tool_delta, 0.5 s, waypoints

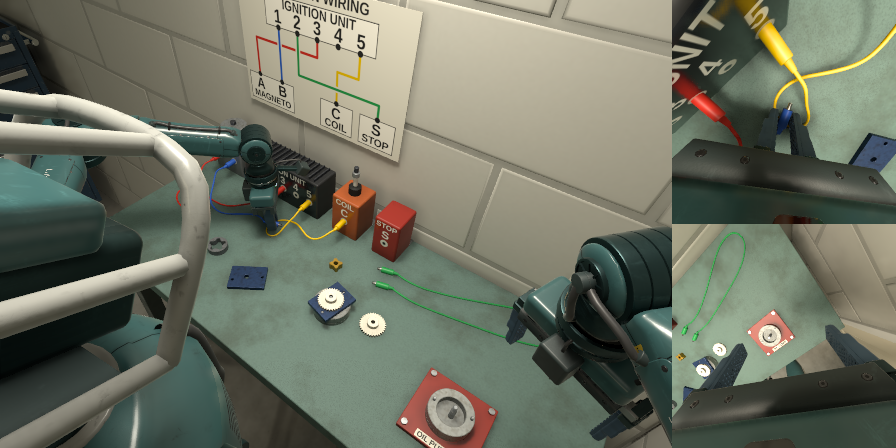R 256 429 202, 16 98 9, 47 0 -89, 110. L -127 650 667, 7 100 1, 2 1 -100, 17. Base. Camera 665, 2 70 71, 100 -3 0

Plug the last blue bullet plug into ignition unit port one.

R500499500500500500500 L500500502499501500483 B500500499
